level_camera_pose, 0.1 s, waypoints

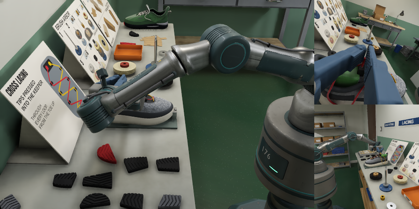R -106 494 913, 17 12 98, 99 0 -17, 3. Base. Camera 1502, 1 54 84, 100 -2 0
R473624478517512598599500483003 B500500500

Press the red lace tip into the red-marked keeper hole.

R473625478516512598599501484001
